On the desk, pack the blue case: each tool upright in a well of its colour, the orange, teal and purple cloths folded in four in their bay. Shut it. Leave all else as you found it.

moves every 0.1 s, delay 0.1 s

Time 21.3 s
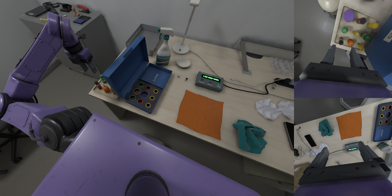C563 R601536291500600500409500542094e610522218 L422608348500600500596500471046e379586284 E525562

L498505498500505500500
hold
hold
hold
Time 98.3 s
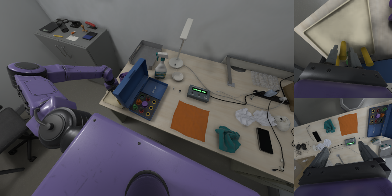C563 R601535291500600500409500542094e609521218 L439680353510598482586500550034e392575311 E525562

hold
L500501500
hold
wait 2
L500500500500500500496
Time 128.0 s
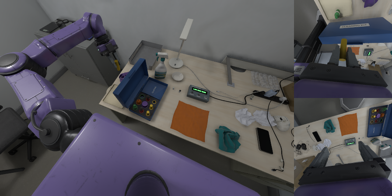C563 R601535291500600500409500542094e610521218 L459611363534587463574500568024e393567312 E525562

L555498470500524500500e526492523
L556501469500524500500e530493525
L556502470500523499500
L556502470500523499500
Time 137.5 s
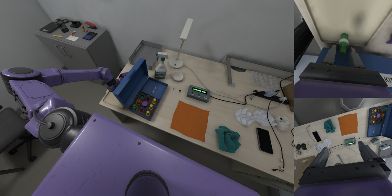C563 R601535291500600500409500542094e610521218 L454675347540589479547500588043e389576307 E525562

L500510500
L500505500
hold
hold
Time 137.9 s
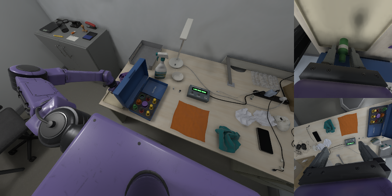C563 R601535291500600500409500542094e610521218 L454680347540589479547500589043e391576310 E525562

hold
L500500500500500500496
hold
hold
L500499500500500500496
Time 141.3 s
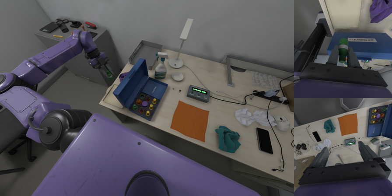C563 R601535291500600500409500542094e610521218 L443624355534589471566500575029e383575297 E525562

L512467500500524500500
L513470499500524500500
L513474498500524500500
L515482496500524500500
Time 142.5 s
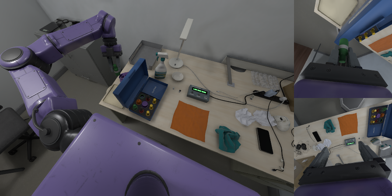C563 R601535291500600500409500542094e610521218 L458610351501589455600500503029e397564316 E525562

L517501494500523500500
L512500495500516500500
L507500497
hold
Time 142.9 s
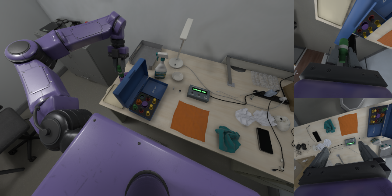C563 R601535291500600500409500542094e609521218 L463610349491589456598500480029e403561320 E525562

hold
hold
hold
L506500498500508500500
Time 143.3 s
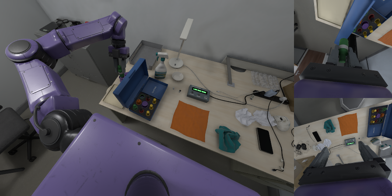C563 R601535291500600500409500542094e610521218 L463610349490589456598500479029e403561321 E525562

L512501496500516500500
L517501494500522500500
L519501494500523500500
L519501494500523500500
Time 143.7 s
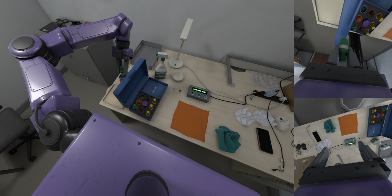C563 R601535291500600500409500542094e610521218 L467611348483589458593500463029e407559323 E525562

L518501494500524500500
L518501494500524500500
L519500495500524500500
L519500495500524500500
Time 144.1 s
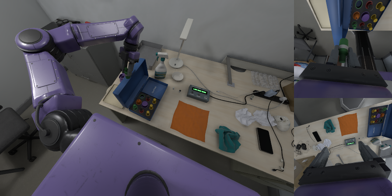C563 R601535291500600500409500542094e610521218 L473611346472589464580500440029e413556326 E525562

L520501495500524500500
L519501495500524499500
L519501495500524499500
L519501496500524499500
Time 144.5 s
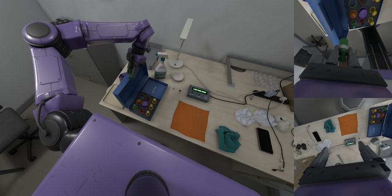C563 R601535291500600500409500542094e609521218 L479611345464589473560500420029e421553329 E525562

L520501496500524500500e522494506
L520501496500524500500e522494505
L520502495500524500500e521494504
L518507497500524500500e520497504
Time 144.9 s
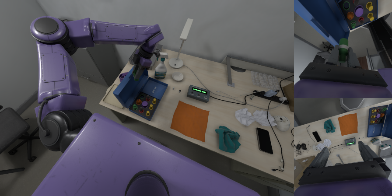C563 R601535291500600500409500543094e610521218 L486612343458589483536500407029e428550331 E525562

L516513499500524500500
L511525503500524500500
L507535506500524500500
L503545509500524500500
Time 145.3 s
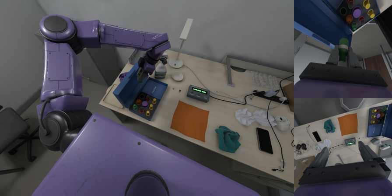C563 R601535291500600500409500542094e610521218 L490617343454589495510500401029e434550332 E525562

L502550510500524499500
L501554510500522499500
L500556509500520499500
L499558508500516499500
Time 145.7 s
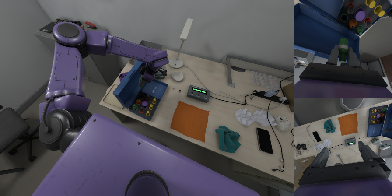C563 R601535291500600500409500542094e610521218 L491633347455589507484500401029e437556334 E525562

L497560507500511500500
L496561505e506534505
L496559503501503500500e506535504
L497555502501501499500
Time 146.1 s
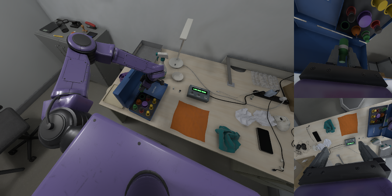C563 R601535291500600500409500542094e610521218 L490653349456589512472499404029e439565336 E525562

L498549501
L499541500
L500532499
L500521499
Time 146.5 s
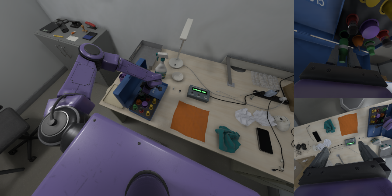C563 R601535291500600500409500542094e610521218 L490669349456589513472500404029e442575337 E525562

L500512499
hold
L500502500
hold
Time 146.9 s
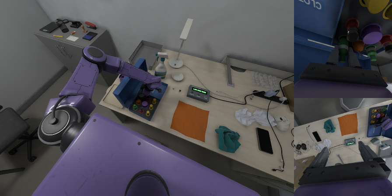C563 R601535291500600500409500542094e610521218 L490673349457589513472500404029e443578337 E525562

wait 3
L500501500
L500504500
L500508500
L500512500
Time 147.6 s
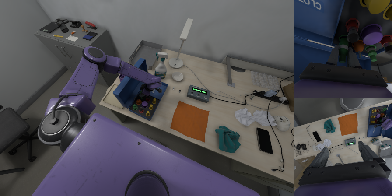C563 R601535291500600500409500542094e610521218 L490673349457589513472500404029e443579337 E525562

L500515500
L500515500
L500513499
L500508500
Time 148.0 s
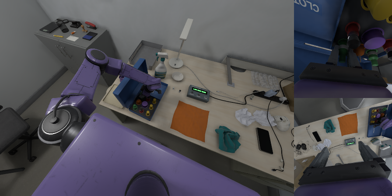C563 R601535291500600500409500542094e610521218 L490678349457589513472500404029e445581336 E525562

L500505500
hold
hold
hold
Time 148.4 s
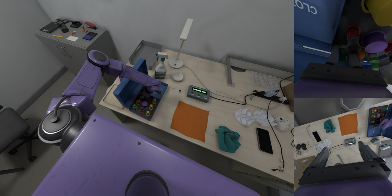C563 R601535291500600500409500542094e610521218 L490680349457589513472500404029e445583336 E525562

L500500500500500500510
L500500500500500500508
hold
hold
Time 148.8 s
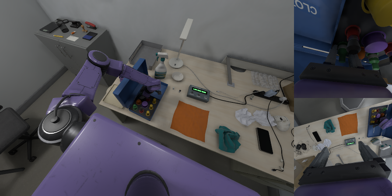C563 R601535291500600500409500542094e610521218 L490680349457589513472500404037e445583336 E525562

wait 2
R500501500 L500498500
R500502500500499500500 L500496500
R501507500500497500500 L499488500
R502513500500495500500 L499480500
R503521500500492500500 L500468500
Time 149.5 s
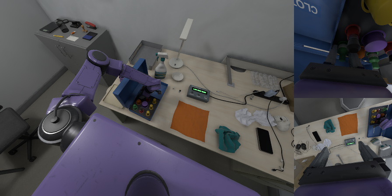C563 R601536291500600500409500542094e610522218 L490679349457589513472500404037e445582336 E525562

R503527500500490500500 L501459499
R503531500500488500500 L503455499500499500500
R503533500500486500500 L505456498500497499500
R503534500500483500500 L511462496499494498500e495485500
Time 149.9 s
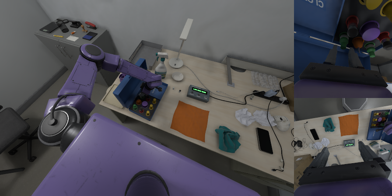C563 R602544291500600500405500532094e615527217 L490667349457589513472501404037e442575337 E525562

R502534501500481500500 L517469494499491496500
R501535501500479500500 L522475492499487495500
R501536502500477500500 L526480491499485494500
R501535502500476500500 L528482490500484493500
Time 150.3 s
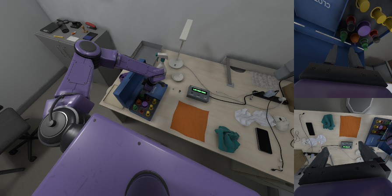C563 R603556291500600500401500512094e620534216 L495657347459591509480501402037e441572337 E525562

R501535501500476500500 L529483489500484493500
R501535501500476501500 L529483489500484493500
R501535501500477500500 L529483489499484493500
R501535502500477500500 L530483490500484493500
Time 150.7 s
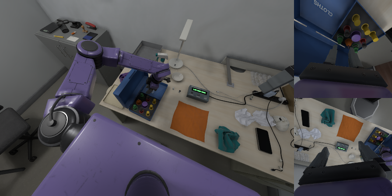C563 R603568292500600500401500485094e623539215 L504651344465594502498501400037e444572337 E525562

R500534502500477500493 L531485491500483493500
R500532502500478500500 L534488492501482493500
R499529501500479500491 L537492492502481493500
R499527501500480500500 L541496493503479494500
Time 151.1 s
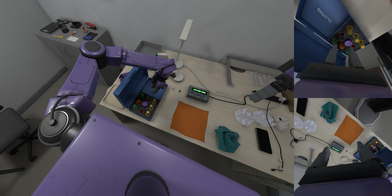C563 R604579293500600500408500460087e626544214 L514646341473596496517501402037e448573337 E525562

R499526501500481500492 L543498494503478494497
R499525502500481500500 L544500494504478495500
R499525502500482500491 L544500494504478494500
R499524502500482501500 L544500494504477495500
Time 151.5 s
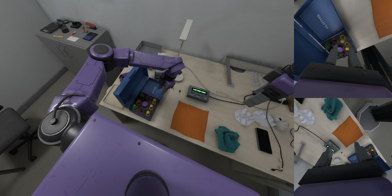C563 R603588293500600500419500441070e627547214 L528645339480598494541502409034e456576336 E525562

R498524501500482501491 L544500495504477494500
R498524501500482500500 L545500495504477494500
R499524502500481500492 L544500495504477494500
R499524502500481500500 L544500495504477495497
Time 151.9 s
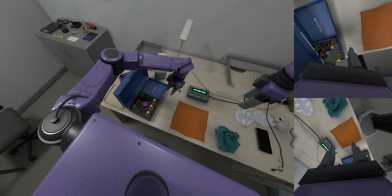C563 R603596294500600500433500426052e628550214 L542645337488599494563503422034e466579334 E525562

R499524502500481500491 L544500495504477495500e531512488
R498524502500482500500 L544500495505478495500
R499523502501483500495 L543500495505478495500
R499520501501485500500 L537499496504481495500
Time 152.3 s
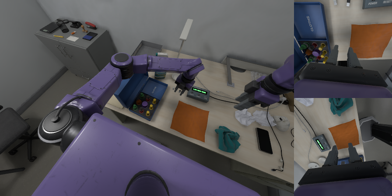C563 R603603294500600500451500413035e628551215 L556644335494600496581502441031e476581330 E525562

R499517501500487500500 L530500496503484496500
R499511500500491500500 L520500498502489497500
R499506501 L512500499
R499503500
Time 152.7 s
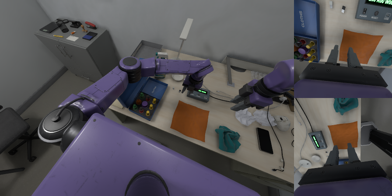C563 R602608295500600500465500406030e628553215 L567644334499600499591501458031e484583326 E525562

R499501500500499500500
hold
hold
hold
R500502500 L500502500
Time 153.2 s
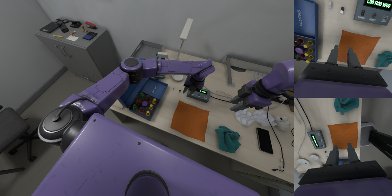C563 R602609295500600500467500406030e629553215 L569644334500600500592500460031e485583326 E525562

R500509500e500509500 L500509500e500510500
R500518500e500519500 L500518500e500519500
R500526500e500527500 L500526500e499527500
R500529501e500530500 L500529500e499530500
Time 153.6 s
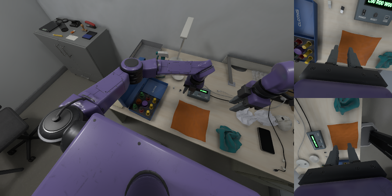C563 R602609295500600500467500406030e629552215 L569644334500600500592500460031e485582326 E525562

R500527500e500528500 L500527500e499528500
R500521500e500522500 L500521500e499521500
hold
hold
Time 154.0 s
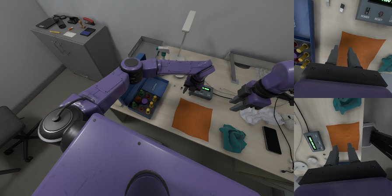C563 R602609295500600500467500406030e629553215 L569644334500600500592500460031e485583325 E525562

hold
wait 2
R500502501500498500500
R501505503500495500500
R503508505500491500500
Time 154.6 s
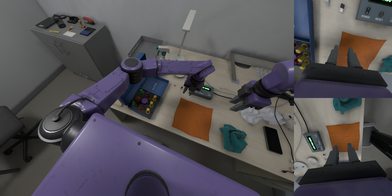C563 R602609295500600500467500406030e629553215 L569644334500600500592500460031e485583325 E525562

R505512507500486500500
R507516509500481500500
R508519510500478500500
R508520511500477500500
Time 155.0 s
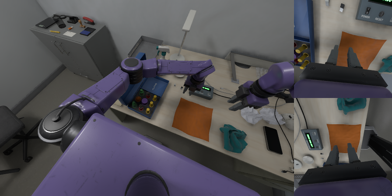C563 R604613297500600500480500402030e629554217 L569644334500600500592500460031e485583325 E525562

R508520511501477500500
R508520512501477500500
R508520512500476500500
R509520512500476500500
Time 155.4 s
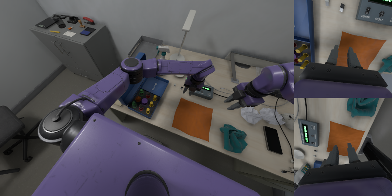C563 R606619301500600500506500400030e629555220 L569644334500600500592500460031e485583325 E525562

R509521511500476500500
R509521511501477500500
R508521511501477500500
R508520512501476500500
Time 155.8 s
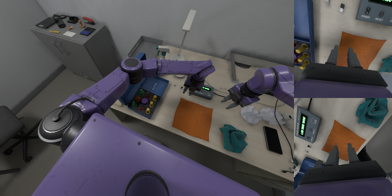C563 R609626304500600499533500405030e628556224 L569644334500600500591500460031e485583325 E525562

R508520512500476500500
R509520512500476500500
R509520512500477500500
R509520511501477500500
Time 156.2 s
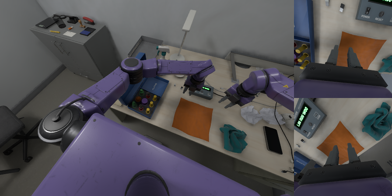C563 R612633308500600500557500418030e628557229 L569644334500600500592500460031e485583325 E525562

R508520511501477500500
R508520511501477500500
R508520512500477500500
R508520512500477500500
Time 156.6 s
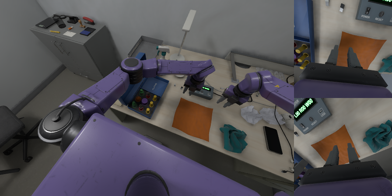C563 R615639312499600500576500435030e627559233 L569644334500600500592500460031e485583325 E525562

R507517510500480500500
R506514508501484500500
R504509505501489499500
hold
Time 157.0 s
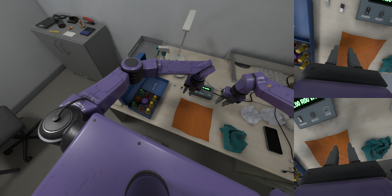C563 R617645315499600499589500455030e626562237 L569644334500600500592500460031e485583325 E525562

R500502501500497500500
R500501500500499500500
hold
hold
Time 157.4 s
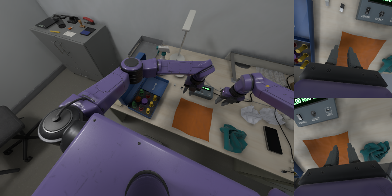C563 R618647316500600500592500460030e626562238 L569644334500600500592500460031e485583325 E525562

R500501500 L500501500
R500502500 L500503500
R501508500 L501509501
R501515501 L503517502
R502525501 L506528503
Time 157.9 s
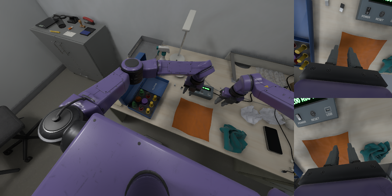C563 R618648316500600500592500460030e626563238 L569646334500600500592500460031e486583325 E525562

R503533501 L508537503
R503539501 L509542504
R503540501 L509545504
R502539501500499500500 L508543504
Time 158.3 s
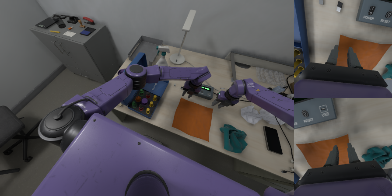C563 R619659316500600500592500460030e625567241 L571657335500600499592500460031e489588322 E525562

R502536501 L507540503501499499500
R501531501 L505533502
R501526500 L503528501
R500520500 L502521500500500500500
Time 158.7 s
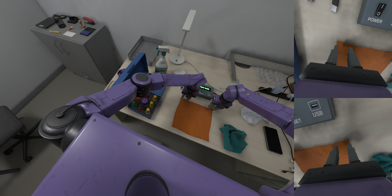C563 R620670317500600499592500460030e624573244 L573670336500600500592500460031e494595315 E525562

R500515500 L501515500
R500509500 L501509500
R500505500 L500505501
hold
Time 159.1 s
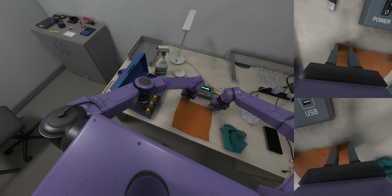C563 R620675317500600500592500461030e623576246 L574675336500600500592500460031e497597312 E525562

hold
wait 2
R500501500 L500501499
R500503500 L500503500
R500504500 L500504500
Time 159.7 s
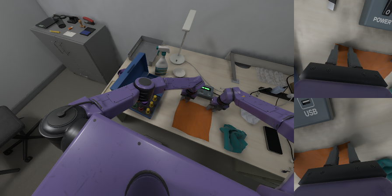C563 R620675317500600500592500460030e623576246 L574675336500600500592500460031e497597311 E525562

R500504500 L500504500
hold
L499502500500500500497
L500502500500500500496
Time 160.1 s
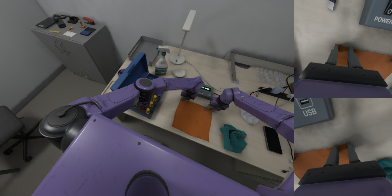C563 R620676317500600500592500460030e623577246 L574676337500600500592500460031e498598311 E525562

hold
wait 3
R499502500500500500494 L501502500500500500497
R497502501500500500490 L502502500500500500490
R497503501 L502502499
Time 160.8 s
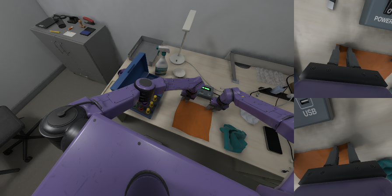C563 R620676317500600500592500460025e623577246 L574676336500600500592500460025e498598311 E525562

R496503501500500500492 L503502499500500500494
R496502501 L504502498
R495502502500500500495 L504502499500500500496
R496503502 L504502499
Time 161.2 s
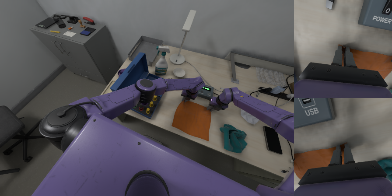C563 R619676317500600500592500460013e623577246 L575676336500600500592500460012e499598309 E525562

R496503502500500500495 L503502499500500500495
R496503502 L504502498
R496503502 L504502498
hold
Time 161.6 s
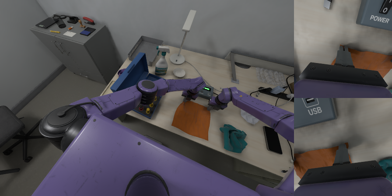C563 R618676318501600500592500460000e623577247 L576676336500600500592500460002e501597308 E525562

hold
R499502500
hold
hold
hold
